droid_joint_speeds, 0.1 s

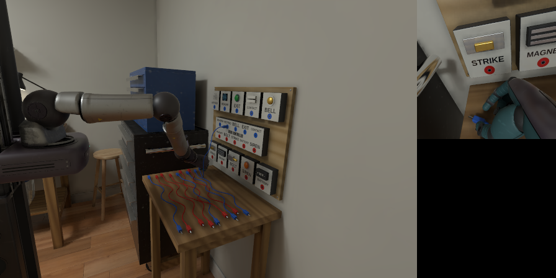R joints 16 88 46 78 4 -25 -1, 700 240 33, 22 69 -69, 95 -30 0, 10, tips 15 29 124, 15 65 125, 7 43 74, -10 40 66, -21 40 59. Torso joints 730. Base. Camera 200 -785 456, 46 86 -23, 89 -46 4

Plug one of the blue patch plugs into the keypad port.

[-0.06, 0.17, 0.00, -0.08, -0.06, -0.17, 0.08, 0.89, 0.000, 0.000, 0.000, 0.000, 0.000, 0.000, 0.000, 0.000, 0.000, 0.000, 0.000, 0.000, 0.000, 0.000, 0.000, -0.001, 0.000, 0.000, 0.00]
